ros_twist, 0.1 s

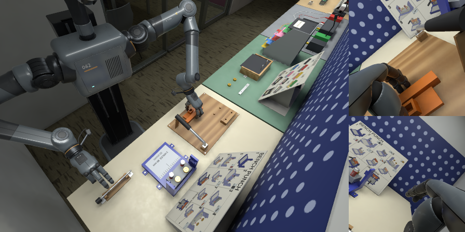R 479 -244 139, 49 8 -87, 86 13 50, 96, tips 17 -13 122, 29 106 123, 6 107 125, -13 40 67. L 409 348 24, 0 0 -100, -99 -15 0, 62, tips 17 -8 124, 27 -86 125, 6 -85 125, -13 -40 67. Base. Camera 821 -183 874, -44 40 -80, 64 77 4

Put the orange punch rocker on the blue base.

right_twist: {linear: {x: 0.000, y: 0.000, z: 0.000}, angular: {x: 0.00, y: 0.00, z: 0.00}}
right_gripper: {position: 0.096}
right_thumb: {thumb_x: 0.000, thumb_y: 0.000, thumb_z: 0.000}
right_index: {index_x: 0.000, index_y: 0.000, index_z: 0.000}
right_middle: {middle_x: 0.000, middle_y: 0.000, middle_z: 0.000}
right_ring: {ring_x: 0.000, ring_y: 0.000, ring_z: 0.000}
left_twist: {linear: {x: 0.000, y: 0.000, z: 0.000}, angular: {x: 0.00, y: 0.00, z: 0.00}}
left_gripper: {position: 0.055}
left_thumb: {thumb_x: 0.001, thumb_y: -0.019, thumb_z: 0.000}
left_index: {index_x: -0.001, index_y: 0.010, index_z: 0.000}
left_middle: {middle_x: 0.000, middle_y: 0.018, middle_z: 0.000}
left_ring: {ring_x: 0.000, ring_y: 0.000, ring_z: 0.000}
cmd_vel: {linear: {x: 0.000, y: 0.000}, angular: {z: 0.00}}
